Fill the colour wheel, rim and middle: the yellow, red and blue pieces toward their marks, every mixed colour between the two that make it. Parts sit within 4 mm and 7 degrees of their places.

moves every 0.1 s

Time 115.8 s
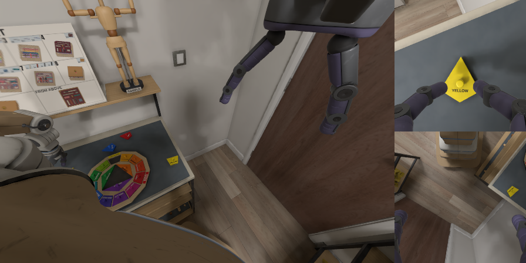C546 R532530289500600500413500549126t500426646i500574647e562483241 L339646328463593495487500599031t500524646i500477646e377542294

L500516497500501500500
L500516498t500495500i500504500
L500512499t500495500i500504500
L501507498t500495500i500504500
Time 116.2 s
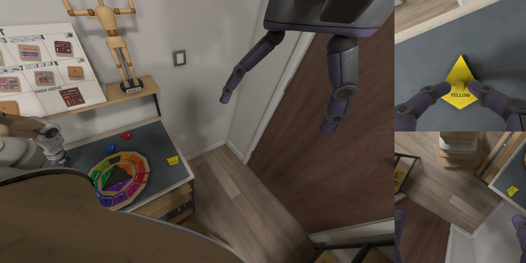C546 R532530289500600500413500549126t500426646i500574647e562483240 L339653328463593495488500599018t500517646i500482646e380544300

L502503498t500495500i500504500
Lt500495500i500504500
Lt500495500i500504500
Lt500495500i500504500
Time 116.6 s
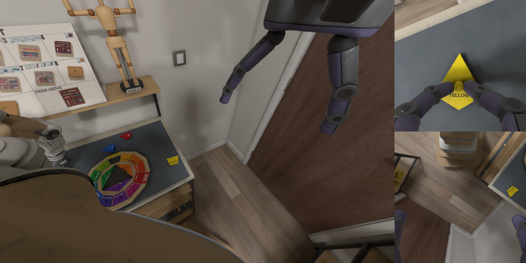C546 R532530289500600500413500550126t500426646i500574647e562482241 L339654328463593495488500599010t500512646i500485647e381545301

L501496498t500498499i500502499
L502488498t500495497i500508496
L506478498500502500500t500491496i500514494e492489486
Re499502503 L517470498500508499500t500493497i500512496e488483477
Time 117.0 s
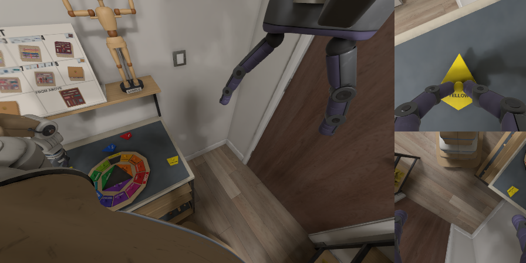C546 R532531289500600500413500550126t500426646i500574647e562483240 L341649328463593497491500600007t500510646i500486646e378543296

L528467498500514500500t500492496i500513495e489482472
L540476499500521501500t500491496i500514495
L551487500500527500500t500490496i500515494
L557496499500530499500
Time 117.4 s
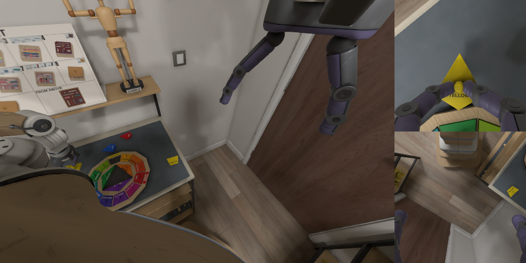C546 R532530289500600499413500549126t500426646i500574647e562483241 L359640328463592510524500597007t500510646i500487646e374536286

L562499499500532499500
L562499499500533500500
L563499499500533500500e502503506
L560501498499531499500e503506511
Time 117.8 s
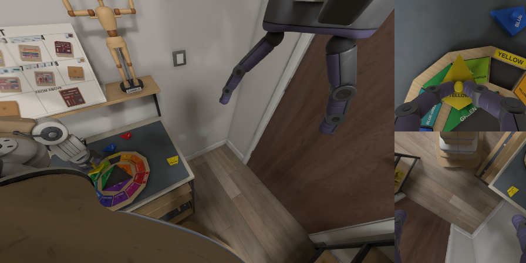C546 R532530289500600499413500549126t500426646i500574647e562483241 L386640329471592526567500574007t500510646i500487646e374535286

L554504499500528499500e503509513
L540511499500521499500
L526516499500514499500
L513515499500507499500
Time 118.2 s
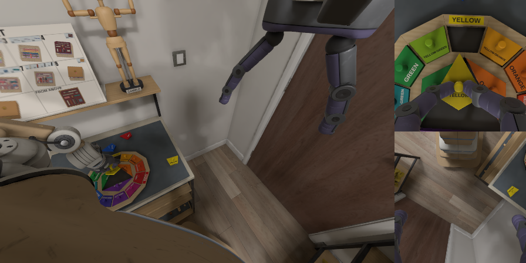C546 R532530289500600500413500549126t500426646i500574647e561483241 L401646329480593532585500553007t500510646i500487646e376539293

L506510499500503500500
L502504498
Lt500494497i500510496
Lt500497498i500506498
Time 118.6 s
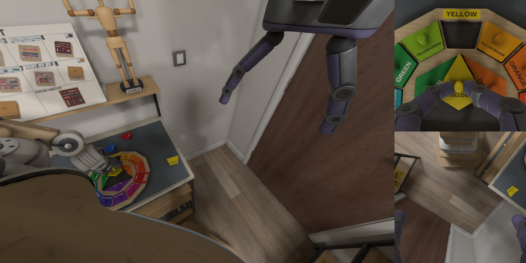C546 R532530289500600500413500549126t500426646i500574647e562483241 L401649328480593532585500552007t500511646i500487646e378541296

hold
Li500505498
L501500499501501499500
L501502500
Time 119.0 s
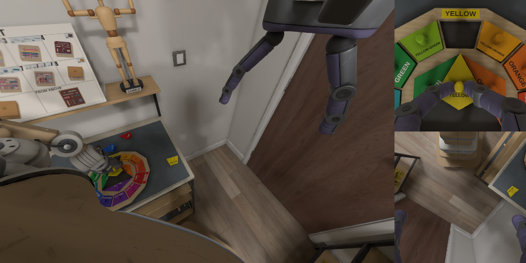C546 R532530289500600500413500549126t500426646i500574647e562483241 L401649329481593533586499551008t500511645i500486646e377540295

L501503499
L501503499
L501503499
L501502499
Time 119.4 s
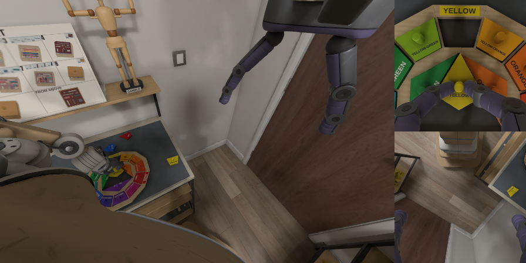C546 R532530289500600500413500549126t500426646i500574647e562483241 L402651329481593533586499551008t500511645i500486646e378541296

L500502499
L499502500
hold
L500499499
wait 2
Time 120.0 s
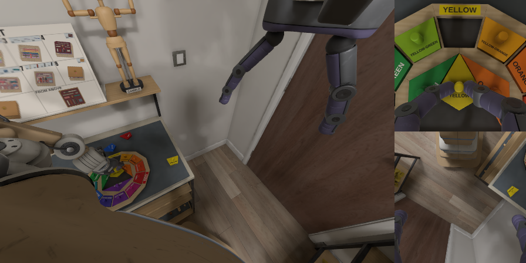C546 R532530289500600500413500549126t500426646i500574647e562483241 L401652329481593533586499551008t500511645i500486646e379542297

L500499499t500498499i500503499
Lt500499500i500500501
Lt500502500i500498500
L500498499t500503500i500497500
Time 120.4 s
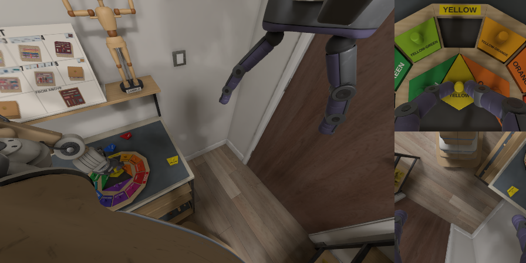C546 R532530289500600500413500550126t500426646i500574647e561483241 L401652329481593533586499551011t500513646i500485646e378542297

Li500497500
Lt500503500
hold
Lt500502500
L501497499t500506500i500495500
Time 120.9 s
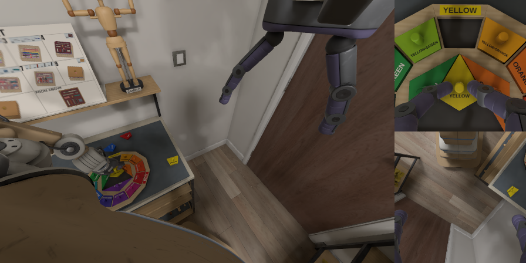C546 R532530289500600500413500549126t500426646i500574647e562483241 L401652329481593533586499551018t500517646i500483646e378542297

L500488502t500507500i500494500
L498479508501501500500
L496476524503503501500i500497500
L493479540504505502500t500501500
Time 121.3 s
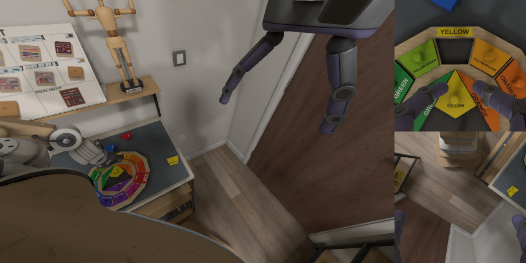C546 R532530289500600500413500549126t500426646i500574647e562483241 L400645337482592536587498549030t500523646i500477646e377539294

L490487553505506502500
L489495561506506503500
L489498562506506503500
L489498562507506503500
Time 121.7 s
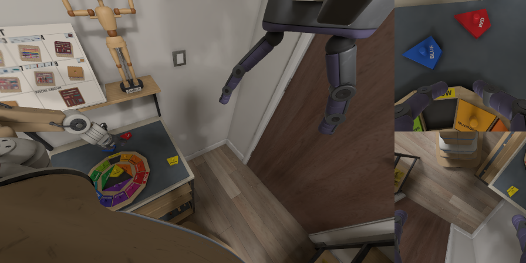C546 R532530289500600500413500549126t500426646i500574647e562483241 L395643363482588544591498540030t500524646i500477646e380541300

L489498562507507504500
L490499560507507504500
L492501548506505503500
L494503537505504503500
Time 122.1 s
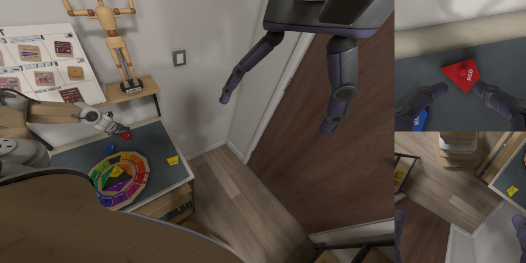C546 R532530289500600500413500550126t500426646i500574647e562483240 L391644387483583552595499532030t500524646i500477646e387546310

L496505522
L499505509502501501500
L500503502
hold
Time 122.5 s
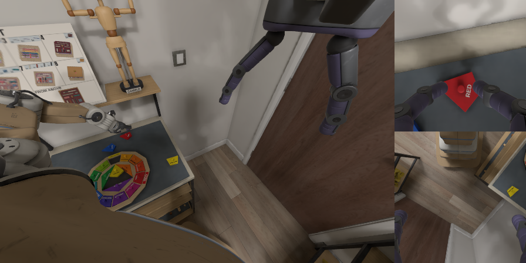C546 R532530289500600500413500550126t500426646i500574647e561483240 L390646392482582554595500531030t500524646i500477646e391549313

hold
hold
L501508499t500496500i500505500
L501517499
L500517499501500501500t500496500
